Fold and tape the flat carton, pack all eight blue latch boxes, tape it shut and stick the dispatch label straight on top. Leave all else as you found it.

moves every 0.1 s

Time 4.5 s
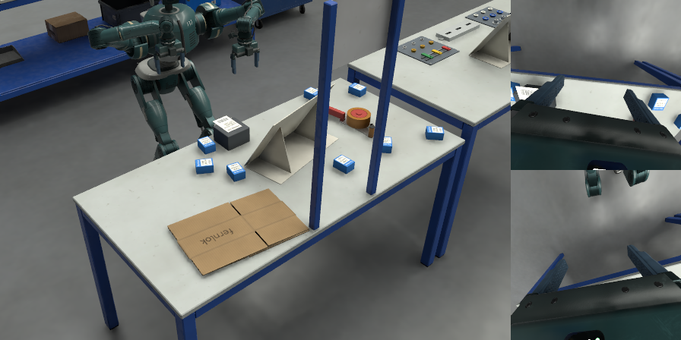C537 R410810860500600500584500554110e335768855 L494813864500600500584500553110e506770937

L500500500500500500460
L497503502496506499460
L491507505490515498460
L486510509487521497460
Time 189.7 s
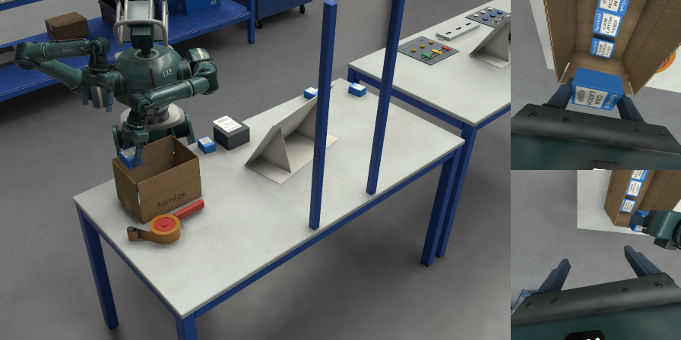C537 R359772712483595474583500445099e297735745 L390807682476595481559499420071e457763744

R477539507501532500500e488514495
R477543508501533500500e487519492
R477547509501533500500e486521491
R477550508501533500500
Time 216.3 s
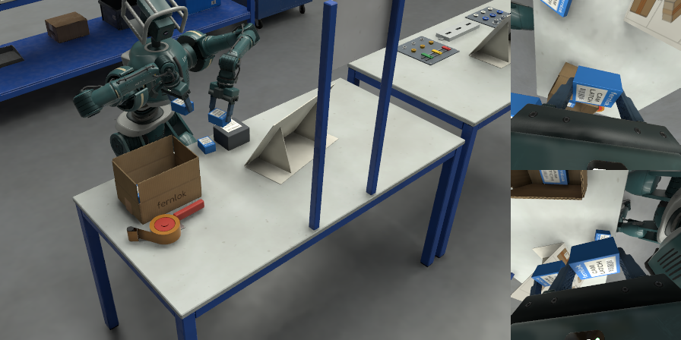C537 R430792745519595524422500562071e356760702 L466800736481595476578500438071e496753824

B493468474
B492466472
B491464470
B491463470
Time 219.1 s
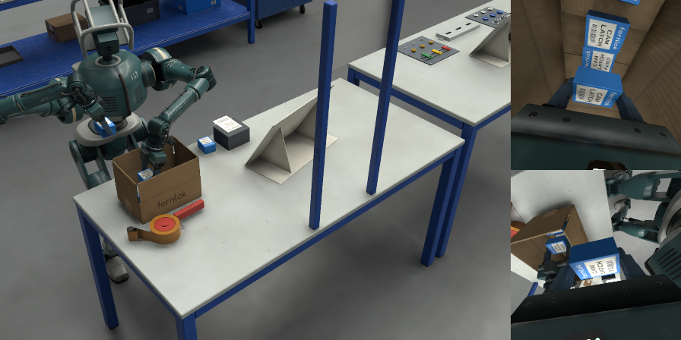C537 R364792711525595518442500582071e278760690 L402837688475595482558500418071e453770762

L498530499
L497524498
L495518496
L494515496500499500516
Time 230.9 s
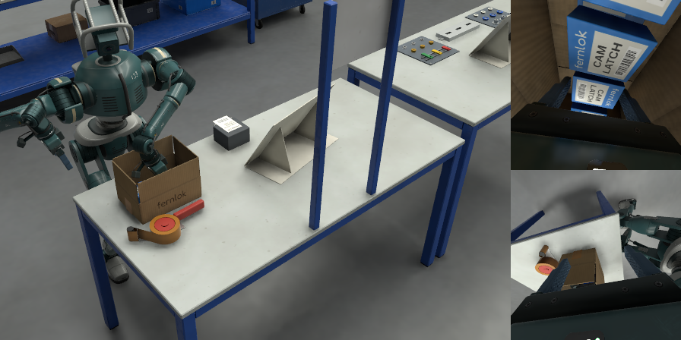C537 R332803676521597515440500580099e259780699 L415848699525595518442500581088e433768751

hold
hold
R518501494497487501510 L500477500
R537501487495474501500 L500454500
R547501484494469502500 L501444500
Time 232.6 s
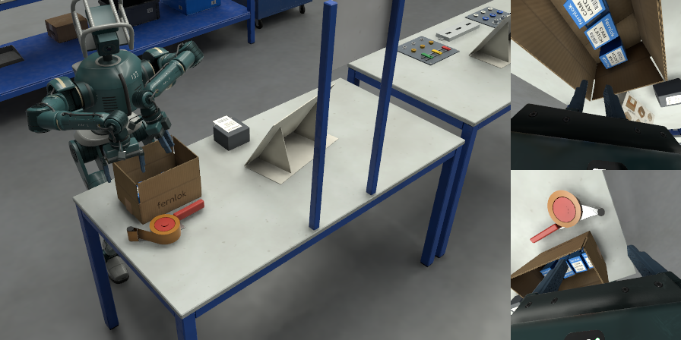C537 R390804656499600500411500455109e320761680 L425807698535593492521500598026e442746767

L511497497499533498500e522499517
R501499500500500499500 L511497498499532499500e523501518
L510497498499532499500e523504519
R500500500 L509497498499532499500e523506519
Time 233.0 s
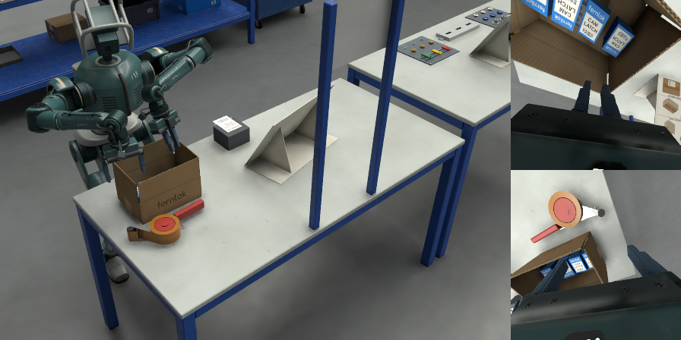C537 R390804655500600500411500455109e319761680 L429806697530592475564500577020e452746774

L509498498499532499500e524508519
L509498499498533499500e524510519
L509498499498533499500
L509497499498532499500
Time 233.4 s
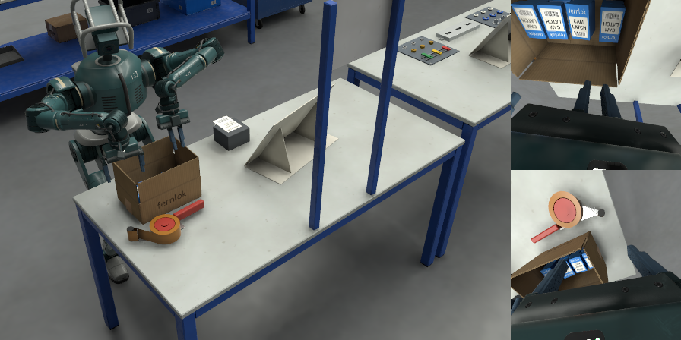C537 R390804655500600500411500455109e319761680 L433805696516591461592500538020e462751782

L509497499498533499500
L508497500498533500500
L508497500498532500500
L508497500498533500500e512517510
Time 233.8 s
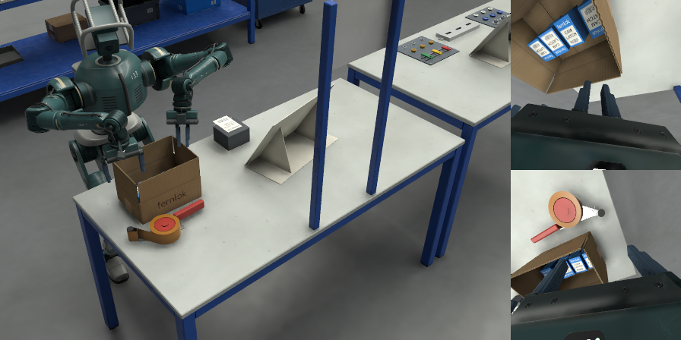C537 R390804655500600500411500455109e319761680 L437803696496590456600500491020e470759788

L508497501498533500500e509515507
R500500500 L508497502498533501500
L508497502498533501500
L508498502498533501500
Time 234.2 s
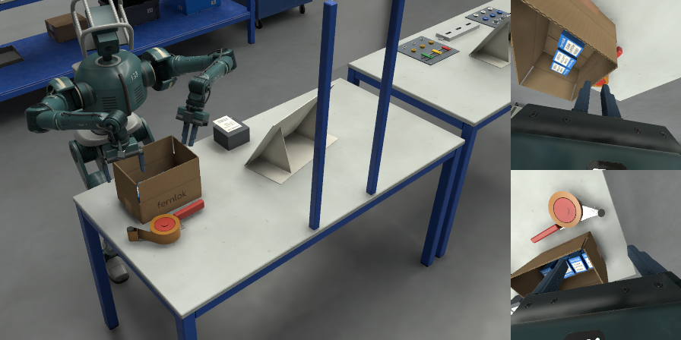C537 R390804655500600500411500455109e319761680 L440802697474588460584500446020e473766790

L507498503498533501500
L507497503499533501500
L508497503499531501500e493506484
L505499502499519501500
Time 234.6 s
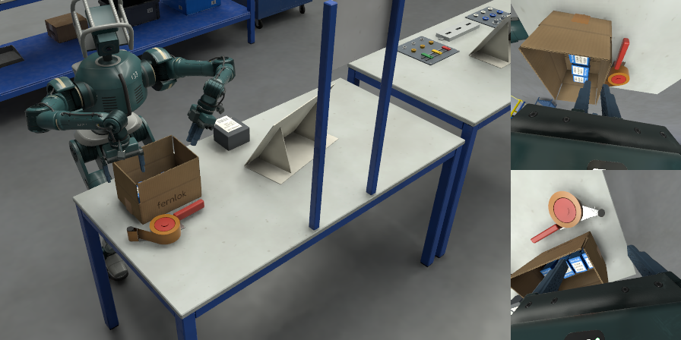C537 R390804655500600500411500455109e319761680 L444801698457587475550500413020e472771784

L502500501499507500500
hold
L500500500500500500500
L500500500 B499500501
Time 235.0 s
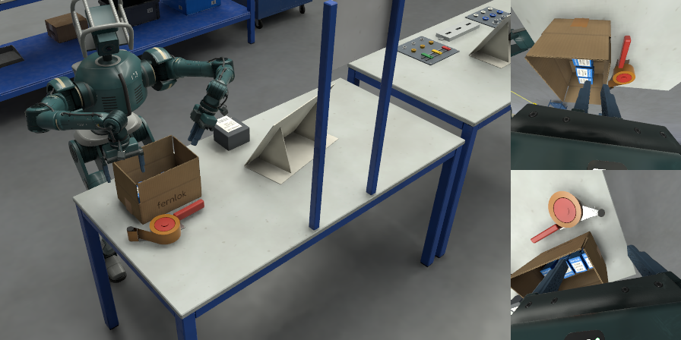C537 R390804655500600500411500455109e319761680 L444801698455586478544500410020e472772783

B491497510
B477491526
B463485541
B457482547
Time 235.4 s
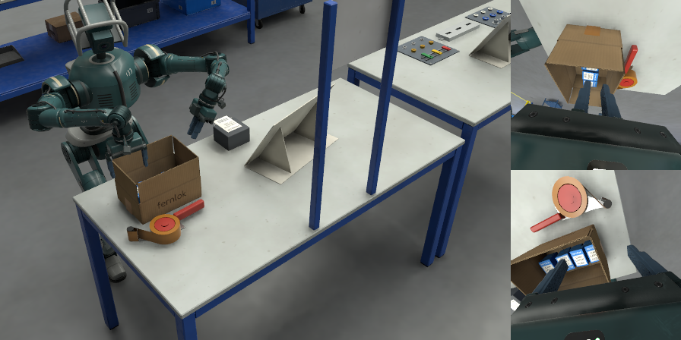C537 R392804665500600500415500448109e320761683 L442801713457586474552500415020e465772796

B460483543
B472488531
hold
hold
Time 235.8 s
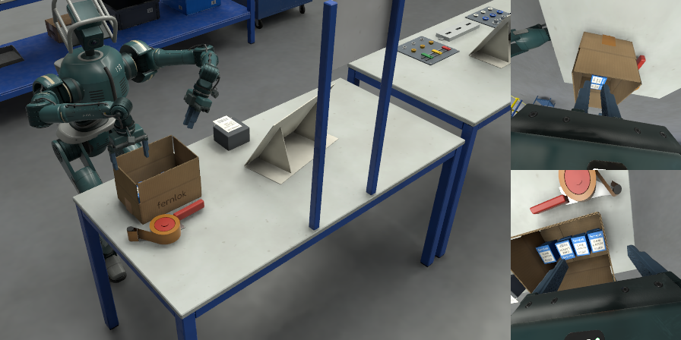C537 R392804674500600500419500442109e319761687 L439801725459586470558499419020e452772814

hold
hold
hold
hold
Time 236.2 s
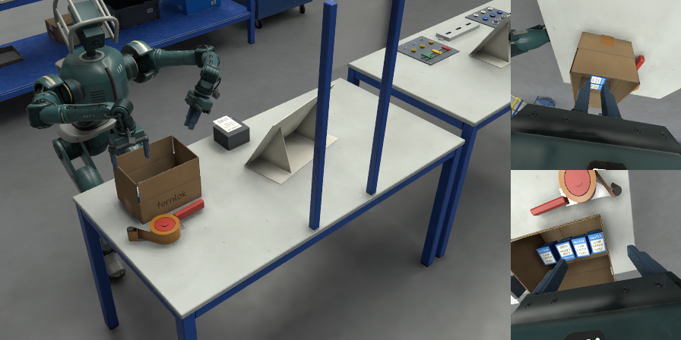C537 R393804673500600500419500442109e319761687 L439801724459587471558500419020e453772813

R501503500 L500504499
R505516500 L500523496
R509530500 L500543492
R513538502500501501500 L496548488
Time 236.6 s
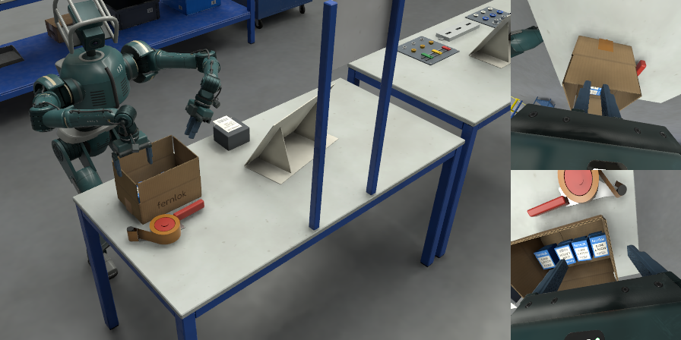C537 R395813674500600500419500442109e320764686 L439813722459587471558500418020e454776812

R514536505 L489540486e498515491
R516523509e514506503 L482523486499500502500
R517511512 L479510485497500504500
R517504513 L478505484496500505500
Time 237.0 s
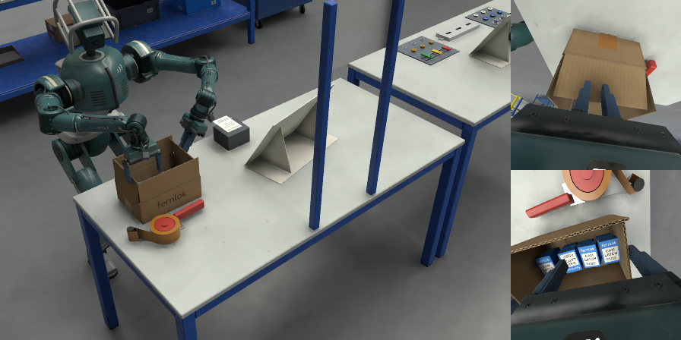C537 R402821677499600500418499443110e326768687 L432822716456584469558500419020e453781808

R516506512 L478509484496500505500
R516509512 L480514485496500506500
R516512511 L484519489495500506500
R516516511 L490523494495501507500
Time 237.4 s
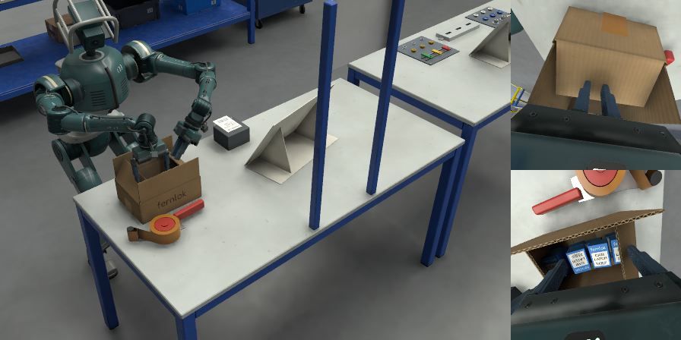C537 R408825682499600500418499443110e333769689 L424827711449578463558499419020e452787806

R515519510 L496526498496501507500
R513523509 L502524501497500506500
R511526507 L505521503497500505500
R508528504e506511501 L505514503498500503500
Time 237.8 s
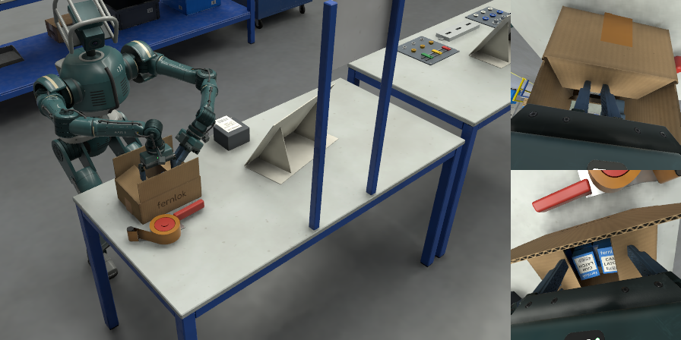C537 R413834686499600500418499443109e338774691 L424835711442571459558500418020e452796807

R505527502e504510500 L507507504500500500480
R503518501e500508499 L519492514504500494500
Re499505499 L533479524508500489500
L538471529509499487500
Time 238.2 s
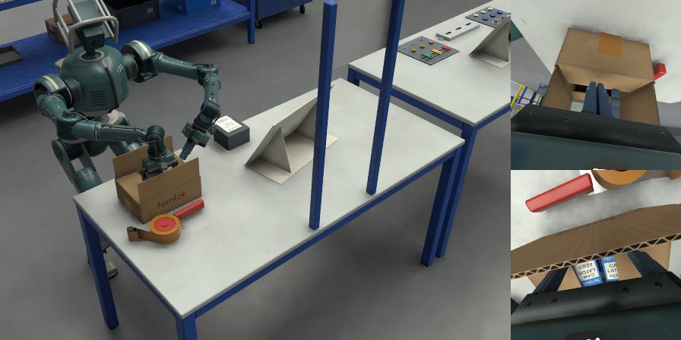C537 R414839686499600500418499443109e339776691 L433830717450579464558500418000e454792811

R501503500 L534474529509497488500e506470514
L519480527508493491500e506475521
L503488526506488494500e506480527
L490494526504484497500
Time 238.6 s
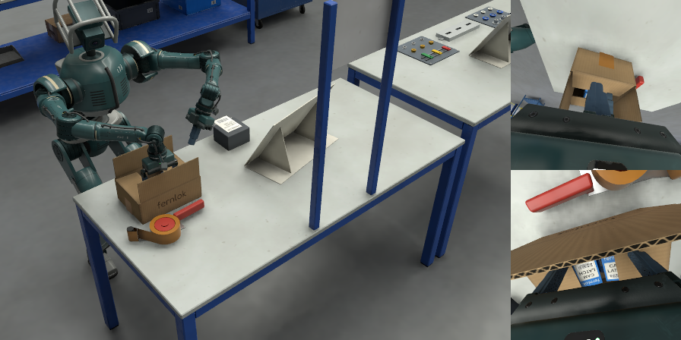C537 R414839686499600500418499443109e339777691 L439822729464587467568500427000e457781820

L483496525503482498500
L479497524503481499500
L479499524503480499500
L480499525502480499500
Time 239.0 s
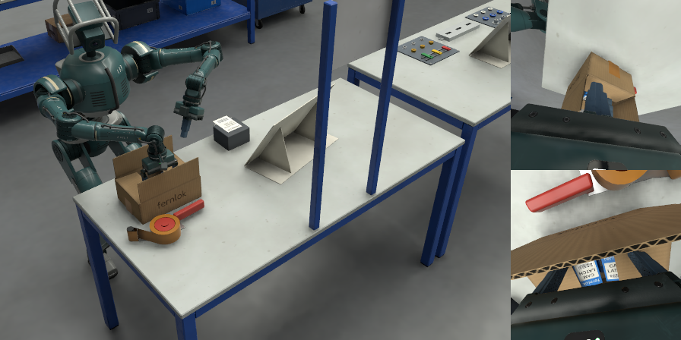C537 R414839686499600500418499443109e339777691 L431821740477589461586500449000e459777833

L480498524502480499500
L480498521502481500500
L480498515502481500500e498485507
L479499503501480500500
